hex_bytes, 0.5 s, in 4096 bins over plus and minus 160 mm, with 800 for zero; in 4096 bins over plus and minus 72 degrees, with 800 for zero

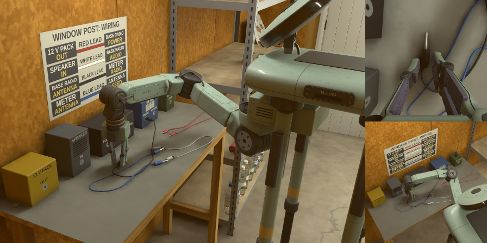R -211 650 1176, 2 99 10, 98 0 -19, 24. Base. Camera 1531, 1 39 92, 100 -3 0

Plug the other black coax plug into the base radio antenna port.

7F4801869800800800FFF800800800
